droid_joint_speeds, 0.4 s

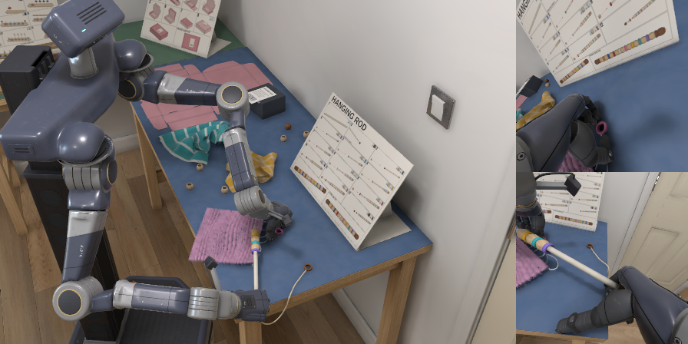R joints 91 38 -85 88 76 -61 -21, 458 -283 777, -4 43 -90, 97 23 7, 36, tips 60 -13 115, 21 42 62, 5 33 87, -10 37 59, -15 24 69. L joints -14 81 -118 58 70 -87 137, 514 -13 776, 0 0 -100, -53 -85 0, 19, tips 17 -23 106, 17 -71 107, 7 -43 74, -10 -40 66, -21 -39 59. Torso joints 545. Base. Camera 560 -1169 1953, -7 77 -63, 100 7 -2

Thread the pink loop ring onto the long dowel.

[0.00, 0.00, 0.00, 0.00, 0.00, 0.00, 0.00, 0.63, 0.000, 0.000, 0.000, 0.000, 0.000, 0.000, 0.000, 0.000, 0.000, 0.000, 0.000, 0.000, 0.000, 0.000, 0.000, 0.00, 0.00, 0.00, 0.00, 0.00, 0.00, 0.00, 0.89, 0.000, -0.012, -0.001, 0.001, 0.020, 0.000, 0.000, 0.000, 0.000, 0.000, 0.000, 0.000, 0.000, 0.000, 0.000, 0.000, 0.000, 0.000, 0.000]
